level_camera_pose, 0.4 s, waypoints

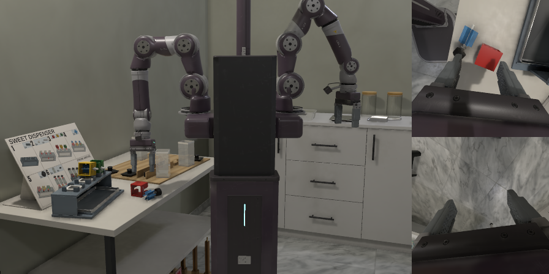R 557 293 1825, 0 100 0, -37 0 93, 94. L -261 480 1837, 1 98 -21, -97 6 23, 66. Base. Camera 592, 0 19 98, 100 1 0
R639573706500600500463500593094 L435620709501598479403506523066 B500500500

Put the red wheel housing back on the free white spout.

L433628713480580443407503537066
